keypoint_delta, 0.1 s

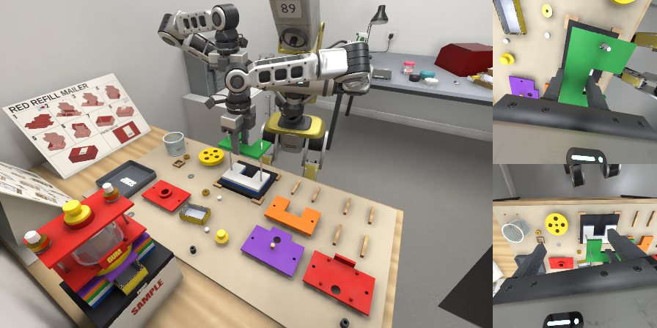R -61 286 749, 0 100 0, 94 0 -33, 110. L -30 397 587, 0 100 0, 52 0 86, 39. Base. Camera 1398, -2 62 78, 100 3 0

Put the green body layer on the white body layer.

R500500500 L500509500496500493504500507 B500500500
